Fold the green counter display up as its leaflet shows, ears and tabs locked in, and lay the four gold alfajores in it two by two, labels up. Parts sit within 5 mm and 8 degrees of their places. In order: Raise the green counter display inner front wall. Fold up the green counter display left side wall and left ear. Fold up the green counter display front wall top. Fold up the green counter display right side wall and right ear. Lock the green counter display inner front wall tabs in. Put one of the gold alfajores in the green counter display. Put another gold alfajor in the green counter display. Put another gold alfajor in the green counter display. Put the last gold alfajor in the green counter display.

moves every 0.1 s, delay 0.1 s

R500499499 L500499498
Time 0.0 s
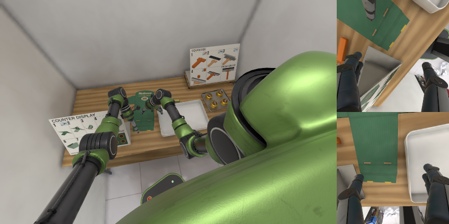C559 R472716376490599509599509513126t500425646i512574647m488574647e530652295 L442704350500600500556500417126t500575645i512426647m488426647e441620283 E466559

B503499495
B510495483
B520490468
B529486454
B535483443
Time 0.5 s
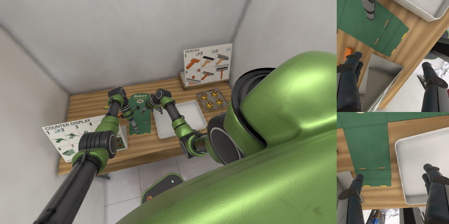C559 R472715378490599510599508513126t500425646i512574647m488574647e530652297 L442704351500600500556500417126t500575645i512426647m488426647e441619284 E466559

L501501503 B539480435
B542478432
B541479433
B536481439
B530484448
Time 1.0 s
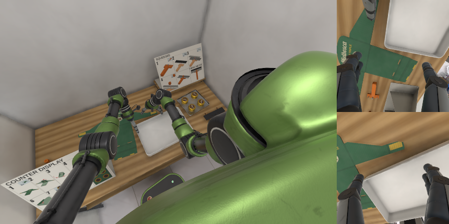C559 R472716376490599509599509513126t500425646i512574647m488574647e530652292 L442705349500600499556499417126t500575645i512426647m488426647e441620278 E466559

B523488461
B514493476
hold
hold
B500500500
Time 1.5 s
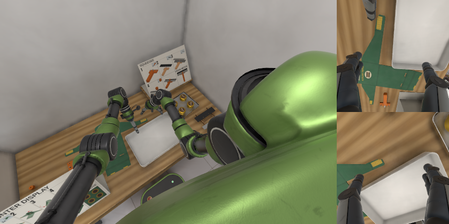C559 R472716375490599509599509513126t500425646i512574647m488574647e530652293 L442705349500600499556500417126t500575645i512426647m488426647e441621281 E466559

E511500
E537499
E570498
E601498
E620498
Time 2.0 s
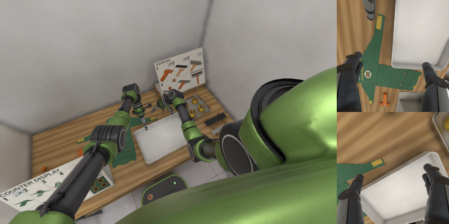C559 R499716379492599511599509495126t500425646i512574647m488574647e541652288 L465705359500600500540500408126t500575645i512426647m488426647e452619293 E477559

E623498
E609498
E580498
hold
hold
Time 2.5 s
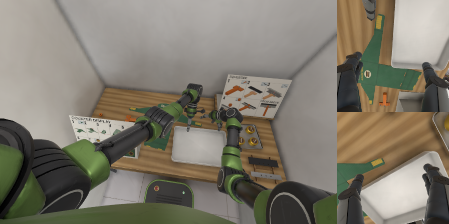C558 R581716357499599513581509442126t500425646i512574647m488574647e567653258 L540705358500600500484500401126t500575645i512426647m488426647e494620311 E510558

hold
hold
hold
hold
hold
R496498498501496498500t500506500i500494500m500494500 L497502499504501498500t500493500i500507500m500507500
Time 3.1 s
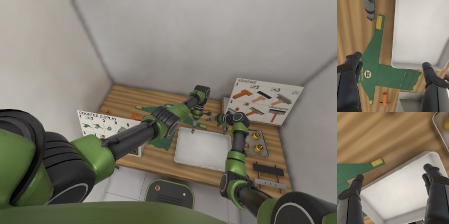C558 R585716354500599513578509438126t500425646i512574647m488574647e568653255 L546705357500600500480500402126t500575645i512426647m488426647e497620311 E512558

R493497498502491496500t500512500i500488500m500488500 L496506500509503496500t500488500i500512500m500512500
R488496497504484492500t500511500i500489500m500489500 L494511500515505494500t500488500i500512500m500512500
R484495496505479489500t500511499i500490499m500490499 L492515500519507492500t500489500i500511500m500511500
R480494495506474487500t500511500i500489500m500489500 L489519500524509490500t500489500i500511500m500511500
R477493495507471486500t500511500i500489500m500489500 L486521498527510488500t500489500i500511500m500511500
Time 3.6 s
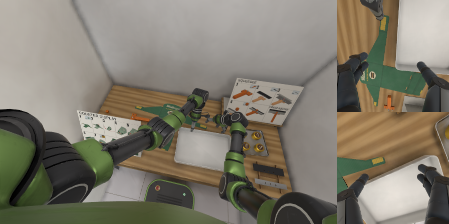C558 R583715353505598517587505451106t500438646i512561647m488561647e566653253 L544708357506599513475514404105t500562646i512440647m488440647e491632302 E512558

R474493496507470485500t500512500i500488500m500488500 L478519493528510487500t500489500i500511500m500511500
R469493499508470486500t500511500i500489500m500489500 L468516487527509487500t500489500i500511500m500511500
R461494502508470486500t500511500i500489500m500489500 L459509480523507489500t500489500i500511500m500511500
R454493506509471488500t500512500i500488500m500488500 L454503474518505492500t500489500i500511500m500511500
R449494510510475490500t500512500i500488500m500488500 L452498471513504494500t500489500i500512500m500512500
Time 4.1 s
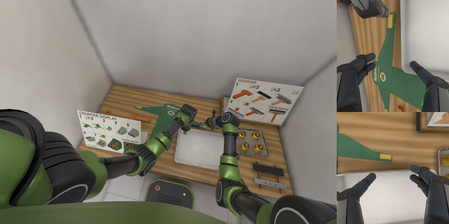C558 R572713353514594532599488490072t500455646i512544647m488544647e562654249 L535715356526585546469552420072t500545646i512456647m488456647e471651278 E512558

R447495513509480493500t500504500i500497500m500497500 L452496470509503495500t500496499i500503499m500503499
R446495516509484496500t500512497i500490498m500490498 L453495471507502496500t500488497i500510498m500510498
R446495517508486497500t500503499i500497499m500497499 L454494470506501496500t500497500i500502500m500502500
R446496517508486498500t500511498i500491499m500491499 L454494470506501496500t500489498i500509499m500509499
R446496516508487498500t500497501i500501501m500501501 L454494469506501496500t500502501i500499501m500499501
